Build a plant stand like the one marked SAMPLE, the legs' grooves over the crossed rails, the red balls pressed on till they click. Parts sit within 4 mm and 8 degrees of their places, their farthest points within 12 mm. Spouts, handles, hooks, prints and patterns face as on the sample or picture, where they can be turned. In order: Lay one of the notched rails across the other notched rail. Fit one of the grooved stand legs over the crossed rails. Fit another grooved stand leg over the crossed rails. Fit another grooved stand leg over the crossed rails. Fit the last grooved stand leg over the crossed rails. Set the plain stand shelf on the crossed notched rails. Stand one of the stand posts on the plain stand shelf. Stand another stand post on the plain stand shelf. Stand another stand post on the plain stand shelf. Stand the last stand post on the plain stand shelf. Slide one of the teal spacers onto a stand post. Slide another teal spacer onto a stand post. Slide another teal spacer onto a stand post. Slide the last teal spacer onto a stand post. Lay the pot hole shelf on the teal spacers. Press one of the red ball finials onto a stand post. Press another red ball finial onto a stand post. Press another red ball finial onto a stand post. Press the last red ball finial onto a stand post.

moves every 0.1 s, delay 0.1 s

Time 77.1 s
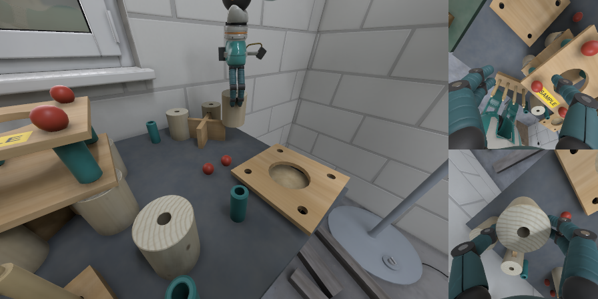C535 R510532375502600509509509401073t500454645i512544647m488544647e575460338 L399501265500600501514499599096t500557646i512444647m488445647e400438190 E454534

R499507502495500500500
hold
R498507499499500500500
R499507499t500541489i500465493m500465493
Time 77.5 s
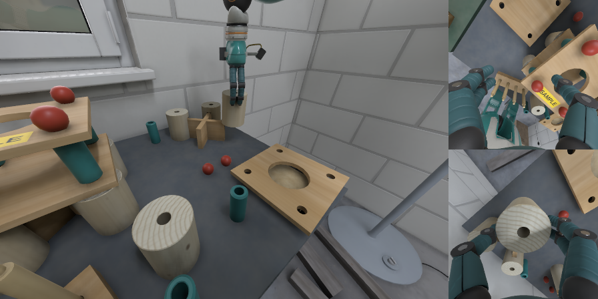C535 R510532376501600503509503400073t500454645i512545647m488544647e574461338 L399501265500600501514499599096t500557646i512444647m488445647e400438191 E454534

hold
hold
R499501499t500540490i500466493
R500496499500500500500
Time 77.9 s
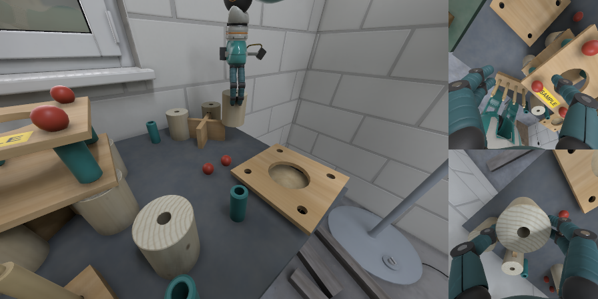C535 R510532376500600503508503400073t500454645i512545647m488544647e574461338 L399501265500600501514499599096t500557646i512444647m488445647e400438191 E454534

R500491499501501500500
R500486497503503499500
R499487494504506498500
R498493493505508497500
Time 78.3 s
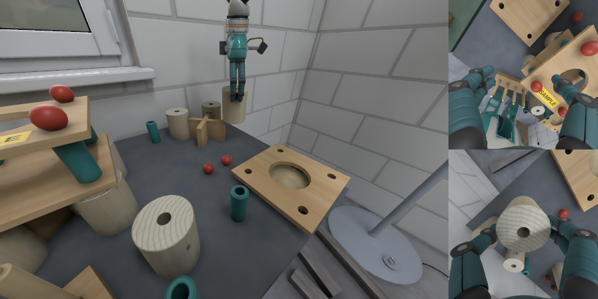C535 R510528375501600506505506400073t500454645i512545647m488544647e576460338 L399501265500600501514499599096t500557646i512444647m488445647e400438190 E454534

R498500495504506497500e498495500
R498505496
R500504498501501500500
hold
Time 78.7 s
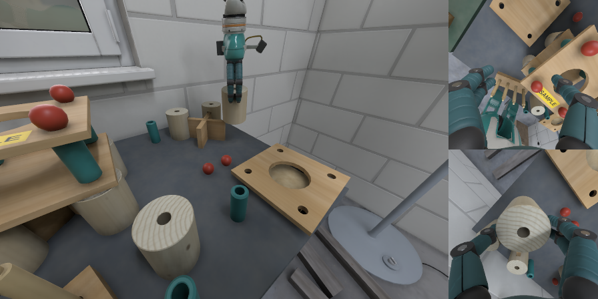C535 R509529373505599511499511401073t500454645i512545647m488544647e575458338 L399501265500600501514499599096t500557646i512444647m488445647e400438190 E454534

hold
hold
hold
R499503500
R499506500501500501500
